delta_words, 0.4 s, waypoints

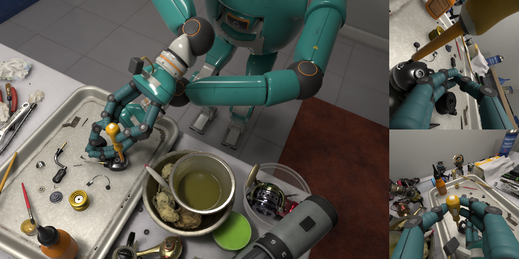R -105 472 326, -60 51 -61, -68 7 73, 16, tips 0 -18 145, 12 15 145, -12 16 146. L -175 593 351, -78 35 -51, -54 -80 27, 0, tips 0 7 145, 12 -1 145, -12 -2 146. Camera 1375, 8 81 58, 100 -9 0

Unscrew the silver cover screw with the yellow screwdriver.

R right 1 down 1 cw 14 close 15t500523489i500480491m500483493 L down 5 near 1 tipleft 1t500499499i500498500m500501500
